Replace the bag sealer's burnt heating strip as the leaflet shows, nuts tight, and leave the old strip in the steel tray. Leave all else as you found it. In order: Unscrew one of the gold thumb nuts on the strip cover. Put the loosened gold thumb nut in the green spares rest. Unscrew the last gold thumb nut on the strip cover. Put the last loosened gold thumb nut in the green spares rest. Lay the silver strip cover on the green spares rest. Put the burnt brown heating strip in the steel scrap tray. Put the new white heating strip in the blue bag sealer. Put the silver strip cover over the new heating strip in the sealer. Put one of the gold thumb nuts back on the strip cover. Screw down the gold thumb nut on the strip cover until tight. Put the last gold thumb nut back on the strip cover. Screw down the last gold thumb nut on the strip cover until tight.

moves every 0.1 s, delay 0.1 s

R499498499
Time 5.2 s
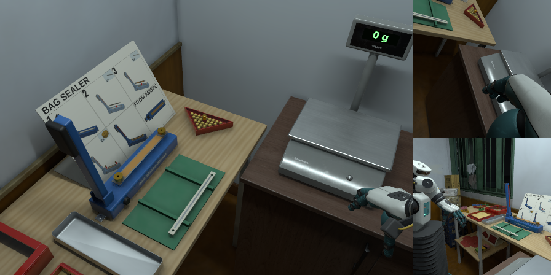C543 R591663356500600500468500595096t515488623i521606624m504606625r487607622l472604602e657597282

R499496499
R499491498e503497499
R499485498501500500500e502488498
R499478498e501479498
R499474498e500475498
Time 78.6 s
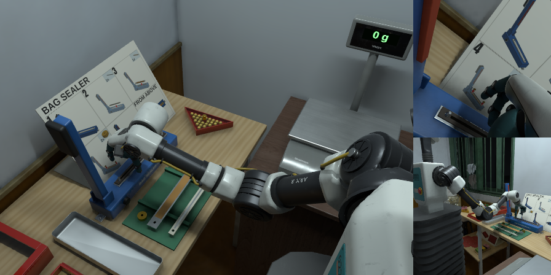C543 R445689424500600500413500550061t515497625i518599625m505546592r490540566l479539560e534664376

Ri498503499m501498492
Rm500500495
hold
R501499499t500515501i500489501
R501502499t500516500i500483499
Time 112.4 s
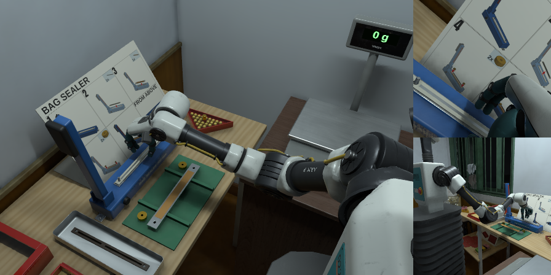C543 R456690436496600502409496542037t515521624i524572625m506572625r490540566l479539559e547662389

R537496461
R539501459500502500500
R538503459
R534509462499502499500
R529515467
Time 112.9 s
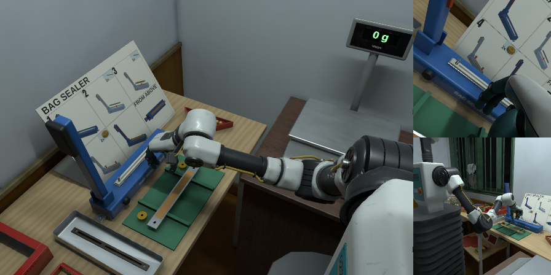C543 R474689418496600503411495545037t515521624i524572625m506572625r490540566l479539560e571666389

R518519479
R508519490
R501512497500500500500
hold
hold
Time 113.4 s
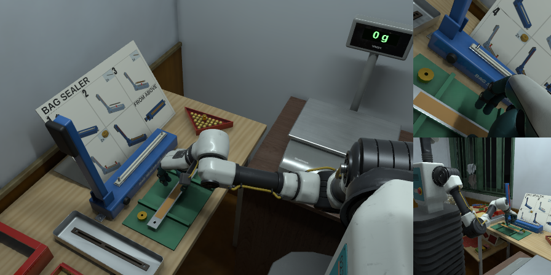C543 R481697411496600502411496546037t515521624i524572625m506572625r490540566l479539560e581669383

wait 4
R499499499
hold
hold
hold
R500506499t500496500i500504500m500504500
R500513499
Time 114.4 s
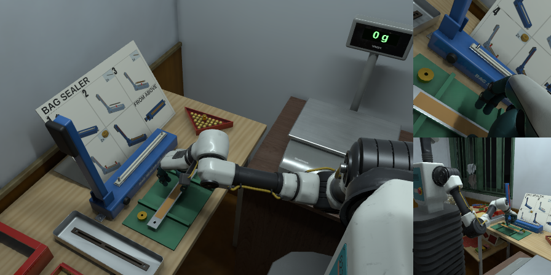C543 R481697411496600502411496546037t515521624i524572625m506572625r490540566l479539560e581669383

R501516499t500497500
R500514499
R500512499
R499511499
R500507499
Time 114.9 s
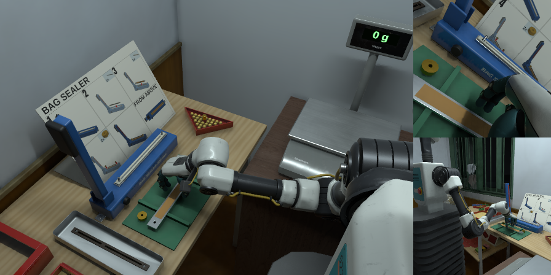C543 R481704411496600502411496546044t515517624i524576625m506576625r490540566l479539560e581672379

hold
hold
hold
Rt500506500i500496500m500496500
hold
Rt500506500i500496500m500496500
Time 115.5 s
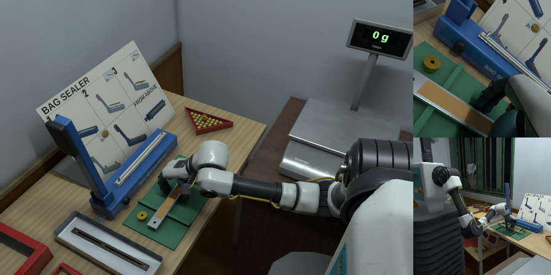C543 R481706411496600502411496546042t515519624i524575625m506575625r490540566l479539560e581672378

Rt500504500i500496500m500496500
Rt500504500i500496500m500496500
Rt500504500i500496500m500496500
Rt500505500i500496500m500496500
Rt500501500i500501500m501500500
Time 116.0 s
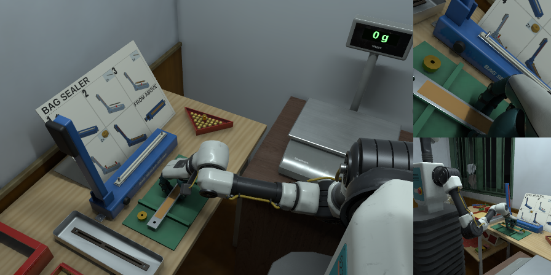C543 R481706411496600502411496546028t515526625i524569625m506569625r490540566l479539560e581672378

Rt500508498i500497499m500497499r500500499l500500499
Rt501517495i499493498m500493497r500500497l500500497
Rt502522493i499490497m499490496l501500497
Rt502520493r500500497l501501497
Rt502520494i499489498m499489497r500500497l501501497
Rr500500497
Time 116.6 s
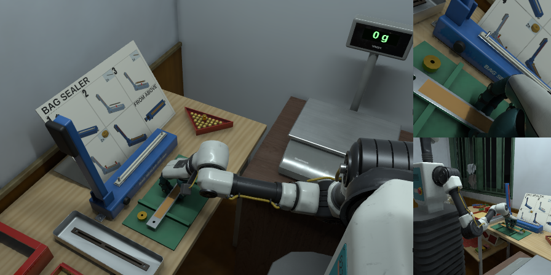C543 R481706411496600502411496546025t515528624i524568625m506568625r490540562l479540556e581672378

Rr500500497l500500498
hold
Rm500490496r500501497l500500498
R499497499
R499489500
R498479502r499501499l500501499
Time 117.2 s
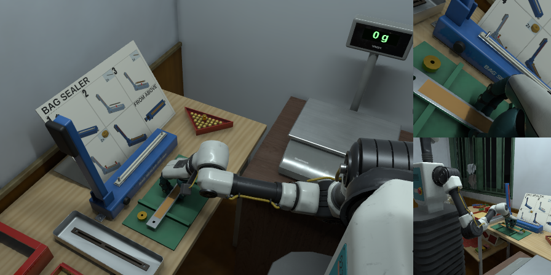C543 R481706411496600502411496546025t515528624i524568625m506568625r490541557l479540552e581672378

R493468510
R487462520
R480464532r500502499l500501499
R475471540
R468479542
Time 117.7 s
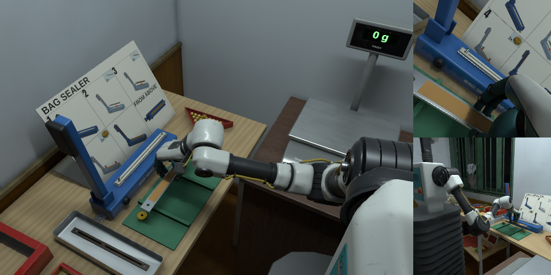C543 R475691421496600502411496546025t515528624i524567625m506568625r490543556l478541551e572664391

R463484539500501500500
R458491533
R459498526
R470508514
R484513506
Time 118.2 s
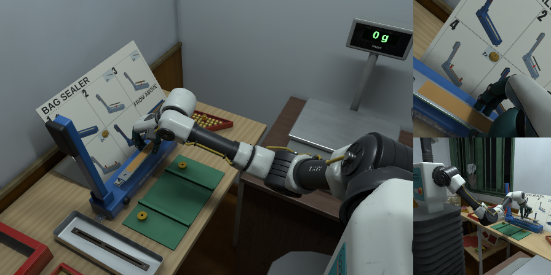C543 R458687437497600501412497546025t515528624i524567625m506568625r490543556l478542550e550661390

R495511501
hold
hold
hold
hold
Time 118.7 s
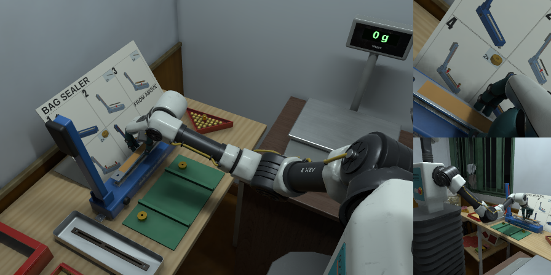C543 R454691439497600502412496547025t515528624i524567625m506568625r490543556l478542550e545661388

hold
hold
R502498499
hold
hold
R501497498
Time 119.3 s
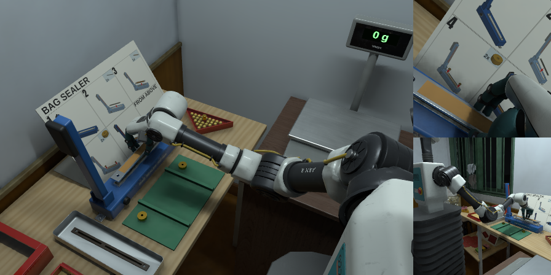C543 R454691439497600502412496547025t515528624i524567625m506568625r490543556l478542550e545661388

hold
hold
R501499499499500501500
R501500499
R501502499498500501500
R501502499
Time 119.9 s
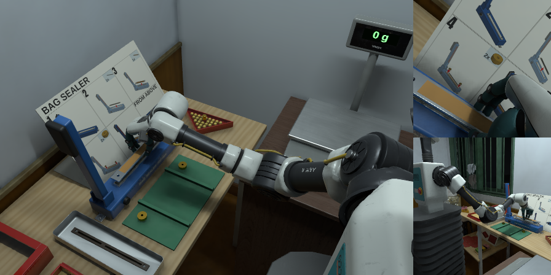C543 R454692439496600500412496547025t515528624i524567625m506568625r490543556l478542550e545661388

R501502499
R501502498
R501501498
hold
hold
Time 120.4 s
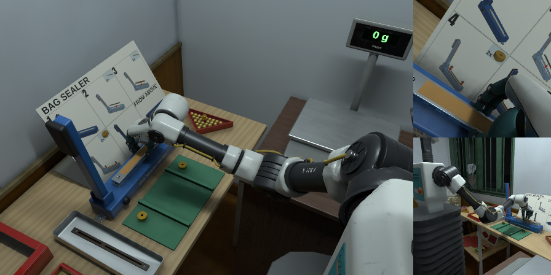C543 R454693439495600500412496547025t515528624i524567625m506568625r490543556l478542550e546662388

R500498499
R500500499
R500502499
R501503498
R501503498
R501501499
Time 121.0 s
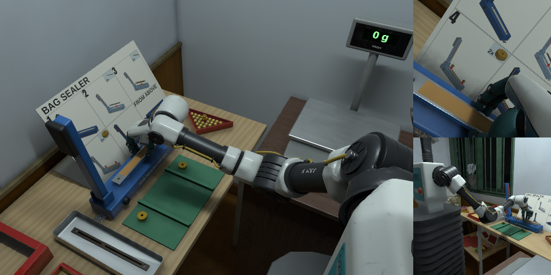C543 R454695439495600500412496547025t515528624i524567625m506568625r490543556l478542550e546662388

hold
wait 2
Rt502515496i499492498m500493498
Rt500505499i499497499m500497499
Rt500499500i500501500m500501500
Rt500497500i500503500m500503500
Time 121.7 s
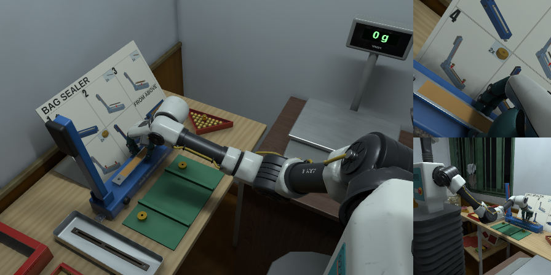C543 R454696439495600500412496547026t516527625i524568625m506568625r490543556l478542550e546662388

Rt500496500i500505500m500505500
Rt500493500i500506500m500507500r500498504l500499504
Rt500495500i500504500m500504500r500499503l500499503
Rm500501500r500498506l501498505
Rr500499504l500499502
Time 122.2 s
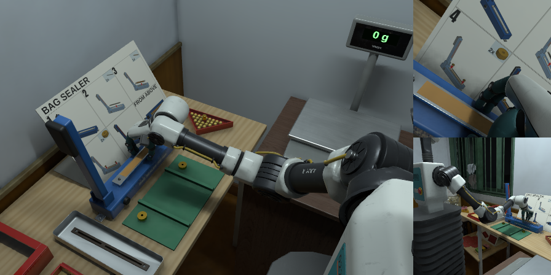C543 R454695439495600500412496547040t515520625i524574625m506575625r490542559l478541553e546662388

Rr500500504l500500502
Rr500500502l500500502
Rr500500502
R501497498r500500502l501500502
R501489498r500500502
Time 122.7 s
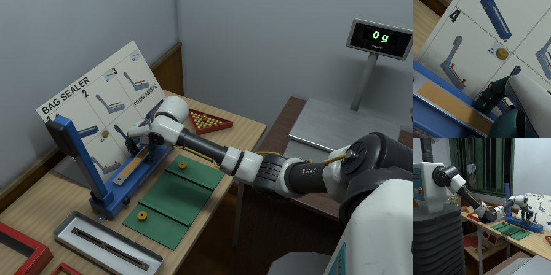C543 R454696439495600500412496547040t515519625i524575625m506574625r490541564l478540557e546662388

R501480497r500499501l500500501
R501472487500499500500l500500501
R503473473500497499500
R504482457500496499500
R505493447500495498500l501499501
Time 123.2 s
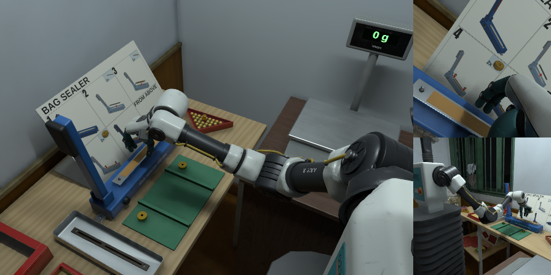C543 R455686433496600500411496544040t515519625i524575625m506574625r490540566l478540559e547662388

R506500442500495498500
R506501442500495498500
R506502443500495498500
R505504444500495498500
R504515452500495499500
